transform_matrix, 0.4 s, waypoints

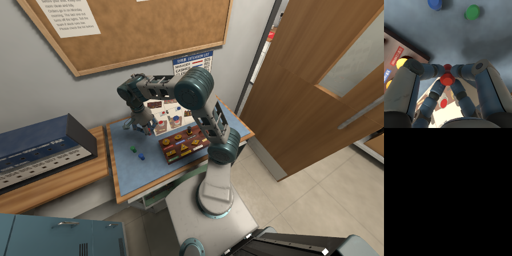R 505 163 121, 1 0 -100, 99 -10 1, 20, tips 0 -21 157, 20 0 156, 0 18 157, -19 0 157. Base. Head -26 52. Camera 7 130 693, 55 -27 -79, -44 -90 0
matrix: 0.101 0.995 0.010 0.505 0.995 -0.101 0.002 0.163 0.003 0.010 -1.000 0.121; gripper: 0.020; thumb: 0.000 -0.021 0.157; index: 0.020 0.000 0.156; middle: 0.000 0.018 0.157; ring: -0.019 0.000 0.157
base: 0.000 0.000 0.000
head: -0.453 0.911

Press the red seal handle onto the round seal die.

matrix: 0.101 0.995 0.001 0.442 0.995 -0.101 0.000 0.105 0.000 0.001 -1.000 0.120; gripper: 0.006; thumb: 0.000 -0.008 0.150; index: 0.002 0.000 0.147; middle: 0.000 -0.002 0.146; ring: 0.000 0.000 0.146
head: -0.444 0.908
